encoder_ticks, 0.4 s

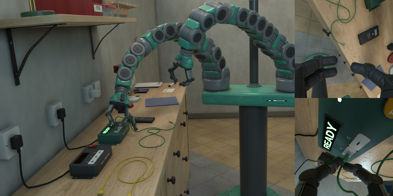R joints 17 18 8 16 32 11 168, 847 -473 870, 63 11 -77, -58 71 -39, 43, tips 0 -10 144, 12 96 134, -12 5 142. L joints -45 18 10 7 10 32 104, 614 -257 1008, -13 -33 -93, -25 -90 36, 22, tips 0 20 130, 12 -19 130, -12 -19 131. Camera 1986 239 1279, -88 -42 -22, -42 91 -8
2239,2255,2139,2233,2411,2170,3961,43,0,-10,144,12,96,134,-12,5,142,1534,2252,2156,2124,2158,2408,3237,22,0,20,130,12,-19,130,-12,-19,131

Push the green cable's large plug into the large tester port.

2233,2260,2144,2233,2415,2166,3951,27,0,8,134,12,96,134,-12,-14,131,1534,2253,2156,2124,2158,2408,3237,21,0,21,129,12,-19,130,-12,-18,130
